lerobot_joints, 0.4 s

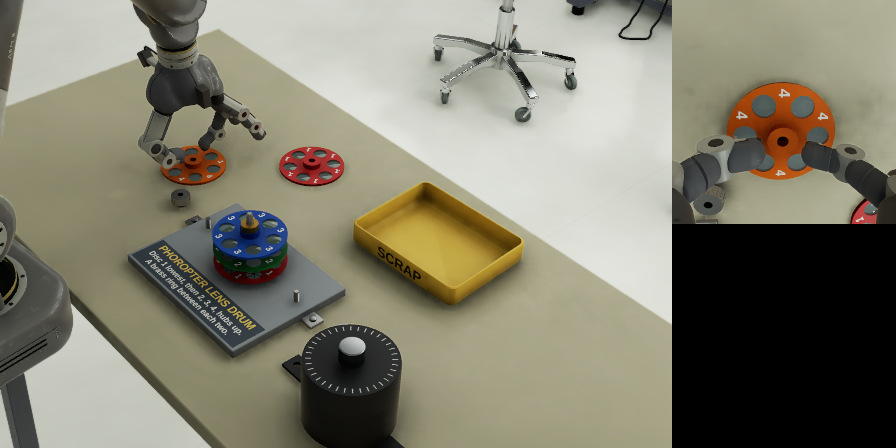R joints -2 16 12 120 -20 47 13, 515 92 26, 8 -1 -100, 99 -12 8, 28, tips 0 -27 158, 30 106 170, 0 24 161, -30 108 169. Torso joints 656. Camera -417 -1040 1043, 59 52 -62, 68 -73 3
{"j1.pos": -1.7, "j2.pos": 15.5, "j3.pos": 11.8, "j4.pos": 120.3, "j5.pos": -19.5, "j6.pos": 47.1, "j7.pos": 12.7, "grip.pos": 19, "thumb_x.pos": 0.0, "thumb_y.pos": -27.1, "thumb_z.pos": 158.2, "index_x.pos": 30.3, "index_y.pos": 106.5, "index_z.pos": 170.0, "middle_x.pos": 0.0, "middle_y.pos": 24.4, "middle_z.pos": 160.7, "ring_x.pos": -30.3, "ring_y.pos": 108.1, "ring_z.pos": 169.0, "t1.pos": 656.0}

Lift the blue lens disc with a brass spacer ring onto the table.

{"j1.pos": 2.1, "j2.pos": 8.3, "j3.pos": 11.0, "j4.pos": 121.3, "j5.pos": -18.2, "j6.pos": 54.0, "j7.pos": 3.8, "grip.pos": 19, "thumb_x.pos": 0.0, "thumb_y.pos": -27.5, "thumb_z.pos": 158.4, "index_x.pos": 30.3, "index_y.pos": 124.0, "index_z.pos": 157.4, "middle_x.pos": 0.0, "middle_y.pos": 24.9, "middle_z.pos": 160.9, "ring_x.pos": -30.3, "ring_y.pos": 124.7, "ring_z.pos": 157.3, "t1.pos": 656.0}
